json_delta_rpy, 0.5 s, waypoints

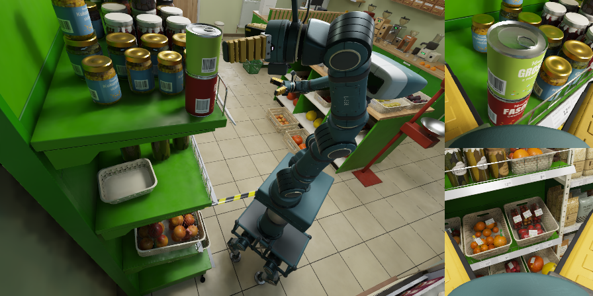R 448 -269 1350, 75 66 -7, 66 -75 6, 87. L 271 487 1808, 94 26 -23, 27 -96 0, 87. Camera 32 860 1956, 36 -60 -71, -78 -62 13

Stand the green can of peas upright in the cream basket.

{"right": {"position": {"x": -0.2, "y": 0.0, "z": 0.2}}, "left": {"position": {"x": 64.6, "y": 21.7, "z": -10.1}, "rotation": {"roll": -1.1, "pitch": 2.4, "yaw": 2.4}}}
